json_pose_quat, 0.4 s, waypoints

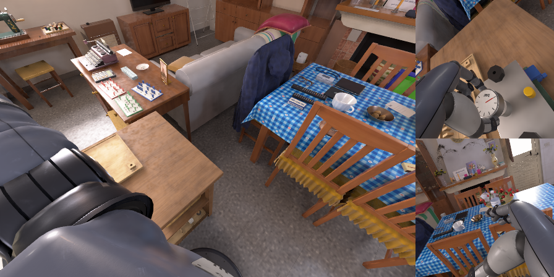R 407 -452 528, 61 63 -48, 78 -59 22, 96, tips 15 -12 123, 21 106 124, 4 106 125, -13 107 122, -28 104 102. L -59 555 177, -1 0 -100, -97 22 0, 26, tips 15 -18 124, 15 -74 125, 6 -45 63, -10 -43 56, -22 -41 51. Base. Head 35 51. Camera 112 43 749, 52 36 -77, 57 -82 0
{"right": {"position": [0.407, -0.452, 0.528], "rotation": [0.138, -0.744, -0.432, -0.491], "gripper": 0.096, "thumb": [0.015, -0.012, 0.123], "index": [0.021, 0.106, 0.124], "middle": [0.004, 0.106, 0.125], "ring": [-0.013, 0.107, 0.122], "little": [-0.028, 0.104, 0.102]}, "left": {"position": [-0.059, 0.555, 0.177], "rotation": [0.003, 0.623, -0.782, 0.000], "gripper": 0.026, "thumb": [0.015, -0.018, 0.124], "index": [0.015, -0.074, 0.125], "middle": [0.006, -0.045, 0.063], "ring": [-0.010, -0.043, 0.056], "little": [-0.022, -0.041, 0.051]}, "base": [0.000, 0.000, 0.000], "head": [0.605, 0.887]}

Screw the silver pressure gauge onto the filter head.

{"left": {"position": [-0.058, 0.553, 0.174], "rotation": [0.003, 0.622, -0.783, 0.000], "gripper": 0.011, "thumb": [0.016, -0.036, 0.121], "index": [0.017, -0.057, 0.122], "little": [-0.021, -0.041, 0.051]}}
